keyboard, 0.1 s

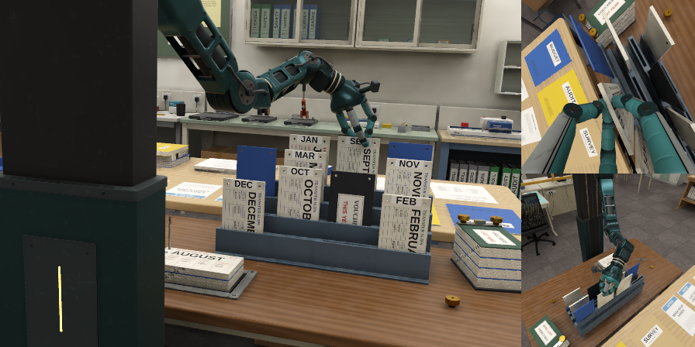R 274 166 1360, 46 89 -4, -86 43 -29, 1, tips 0 -6 151, 13 7 153, -6 3 152. Base. Camera 461, 1 19 98, 100 -4 0

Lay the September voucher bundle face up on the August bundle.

> r15 z22
